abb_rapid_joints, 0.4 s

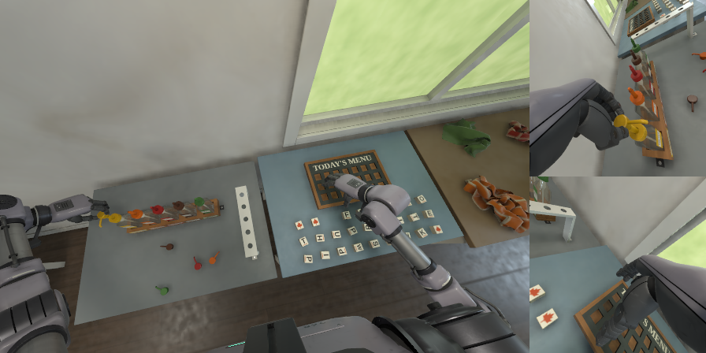R joints -27 42 131 35 -58 1, 351 -329 1012, 0 0 -100, 91 42 0, 96, tips 15 -12 123, 26 105 124, 5 106 125, -16 106 122, -40 102 103. L joints 27 49 56 79 -90 -87, 455 583 1016, 0 0 -100, -47 89 0, 20, tips 15 -27 123, 22 -63 125, 5 -62 125, -12 -43 56, -28 -40 51. Torso joints 623. Base. Camera 215 -11 1710, 36 -7 -93, -20 -98 0
T_ROB_R: MoveAbsJ [-27.4,41.5,131.2,35.5,-58.3,1.3], vmax, fine, tool0;
T_ROB_R: g_MoveTo 96.0;
T_ROB_R: Set_thumb [15.0,-12.1,123.1];
T_ROB_R: Set_index [25.9,105.5,124.4];
T_ROB_R: Set_middle [5.0,106.4,125.3];
T_ROB_R: Set_ring [-16.1,106.2,121.7];
T_ROB_R: Set_little [-39.7,102.0,103.2];
T_ROB_L: MoveAbsJ [26.7,49.2,55.6,79.4,-90.4,-86.8], vmax, fine, tool0;
T_ROB_L: g_MoveTo 20.0;
T_ROB_L: Set_thumb [15.4,-27.4,123.4];
T_ROB_L: Set_index [21.9,-63.1,124.9];
T_ROB_L: Set_middle [5.0,-61.6,125.1];
T_ROB_L: Set_ring [-11.8,-42.9,56.1];
T_ROB_L: Set_little [-27.7,-39.8,50.6];
Set_torso [622.6];
Set_base [0.0,0.0,0.0];

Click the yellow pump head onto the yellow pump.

T_ROB_R: MoveAbsJ [-27.5,41.7,131.3,35.5,-58.2,1.5], vmax, fine, tool0;
T_ROB_R: Set_thumb [15.0,-12.0,123.1];
T_ROB_R: Set_index [25.9,105.4,124.4];
T_ROB_R: Set_ring [-16.1,106.2,121.8];
T_ROB_L: MoveAbsJ [25.2,51.0,59.2,81.7,-90.9,-84.1], vmax, fine, tool0;
T_ROB_L: g_MoveTo 5.1;
T_ROB_L: Set_thumb [24.0,-82.5,86.6];
T_ROB_L: Set_index [19.0,-31.8,109.0];
T_ROB_L: Set_middle [5.0,-30.7,105.3];
T_ROB_L: Set_ring [-11.7,-43.0,56.2];
T_ROB_L: Set_little [-27.5,-39.9,50.5];
Set_base [0.0,0.2,0.0];
